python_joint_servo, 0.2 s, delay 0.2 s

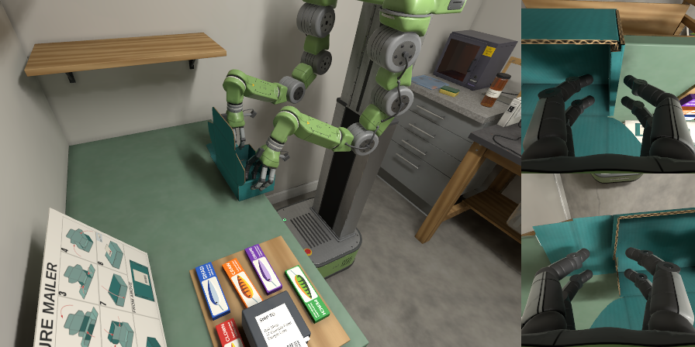R joints -13 -15 57 73 122 145 48, 474 -107 908, 6 1 -100, 4 100 1, 51, tips 19 -34 147, 18 33 147, -18 33 147, -18 -33 147. L joints -14 -20 30 105 29 -108 -43, 489 126 885, 45 -1 -89, 0 100 0, 43, tips 19 30 146, 18 -29 147, -18 -29 146, -18 29 146. Torso joints 742. Base. Camera 831 804 1550, -37 -68 -64, -89 44 4
right.servo_j([-0.231, -0.265, 0.995, 1.272, 2.131, 2.525, 0.832])
right.gripper.move(0.051)
right.move_thumb(0.019, -0.034, 0.147)
right.move_index(0.018, 0.033, 0.147)
right.move_middle(-0.018, 0.033, 0.147)
right.move_ring(-0.018, -0.033, 0.147)
left.servo_j([-0.237, -0.341, 0.532, 1.824, 0.505, -1.891, -0.754])
left.gripper.move(0.043)
left.move_thumb(0.019, 0.030, 0.146)
left.move_index(0.018, -0.029, 0.147)
left.move_middle(-0.018, -0.029, 0.146)
left.move_ring(-0.018, 0.029, 0.146)
torso.move(0.742)
base.move(0.000, 0.000, 0.000)

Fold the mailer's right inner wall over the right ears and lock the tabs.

right.servo_j([-0.171, -0.502, 1.022, 1.578, 2.122, 2.506, 0.931])
right.gripper.move(0.072)
right.move_thumb(0.019, -0.046, 0.147)
right.move_index(0.018, 0.046, 0.147)
right.move_middle(-0.018, 0.046, 0.147)
right.move_ring(-0.018, -0.046, 0.147)
left.servo_j([-0.206, -0.151, 0.648, 1.457, 0.828, -2.320, -0.522])
left.gripper.move(0.044)
left.move_index(0.018, -0.030, 0.147)
left.move_middle(-0.018, -0.030, 0.146)
left.move_ring(-0.018, 0.030, 0.146)
